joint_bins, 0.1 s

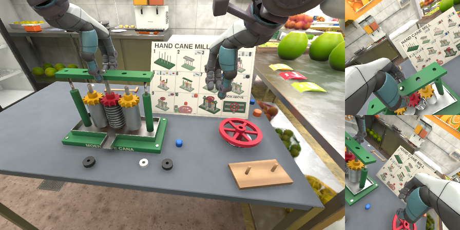R joints 145 46 -83 123 78 -83 64, 667 -63 215, 0 0 -100, 97 26 0, 29, tips 21 34 153, 34 82 154, 9 83 154. L joints -5 115 65 122 85 -73 59, 682 267 238, 1 -2 -100, -100 -1 -1, 41, tips 21 -27 153, 33 -89 154, 9 -89 154. Torso joints 236. Base. Head 7 36. Camera 278 12 397, 80 11 -59, 13 -99 0

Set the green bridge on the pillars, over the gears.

128 128 128 128 128 128 128 62 128 128 128 128 128 128 128 128 128 128 128 128 128 127 128 128 57 128 128 128 128 128 128 128 128 128 128 128 128 128 128 128
